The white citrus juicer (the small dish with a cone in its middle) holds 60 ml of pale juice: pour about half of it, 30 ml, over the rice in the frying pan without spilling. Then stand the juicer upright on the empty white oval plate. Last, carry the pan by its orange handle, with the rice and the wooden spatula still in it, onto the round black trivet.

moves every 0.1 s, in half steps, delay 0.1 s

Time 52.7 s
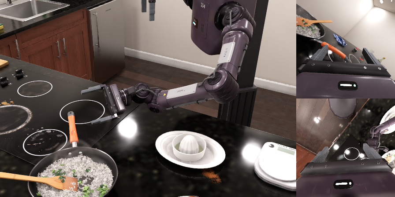C531 R500609595500600500526500403110e517543669 L444667513411501454464436568110e563639502

hold
hold
hold
hold
hold
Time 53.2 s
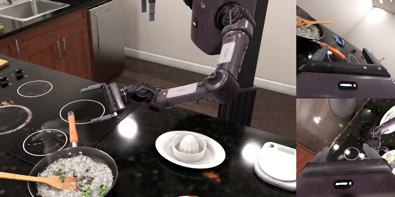C531 R500608595500600500526500403110e517543669 L444667513411501454464436568110e563639502

hold
hold
L502498504
hold
hold
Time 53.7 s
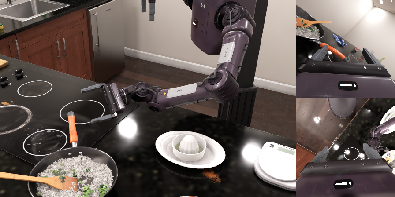C531 R500608595500600500526500403110e517543669 L444667513411501454464436568110e563639502

hold
hold
hold
hold
hold
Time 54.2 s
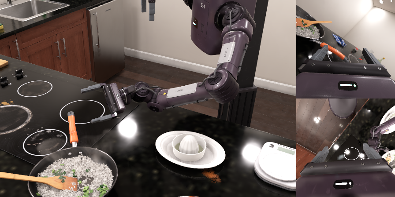C531 R500608595500600500526500403110e517543669 L444667513411501454464436568110e563639502

hold
hold
hold
hold
hold
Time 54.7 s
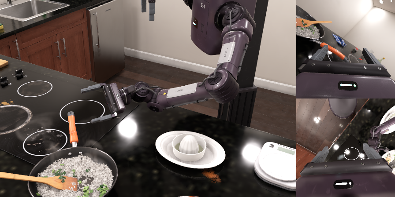C531 R500608595500600500526500403110e517543669 L444667513411501454464436568110e563639502

hold
hold
hold
hold
hold
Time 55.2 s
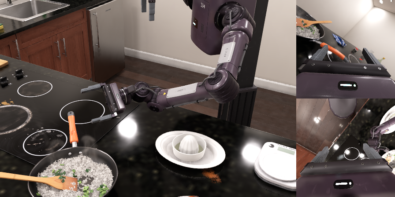C531 R500608595500600500526500403110e517543669 L444667513411501454464436568110e563639502

hold
hold
hold
hold
hold
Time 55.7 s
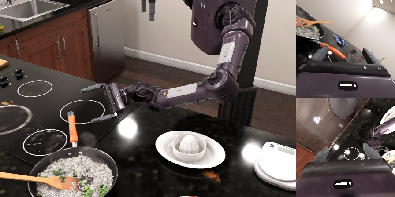C531 R500608595500600500526500403110e517543669 L444667513411501454464436568110e563639502

done
